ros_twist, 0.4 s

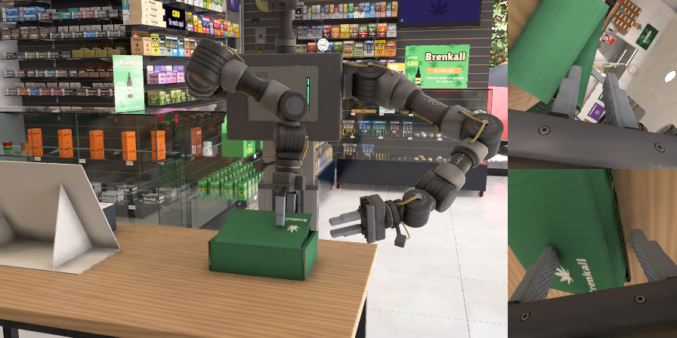R 464 40 111, 16 -3 -99, -97 19 -16, 80. L 513 166 108, 29 -94 -18, 36 -7 93, 26. Base. Camera 1814 164 494, -97 -15 -18, -15 99 -1

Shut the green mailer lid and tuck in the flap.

right_twist: {linear: {x: -0.007, y: 0.001, z: -0.037}, angular: {x: 0.06, y: 0.29, z: 0.00}}
right_gripper: {position: 0.080}
left_twist: {linear: {x: 0.000, y: 0.000, z: 0.000}, angular: {x: 0.00, y: 0.00, z: 0.00}}
left_gripper: {position: 0.026}
cmd_vel: {linear: {x: 0.000, y: 0.000}, angular: {z: 0.000}}
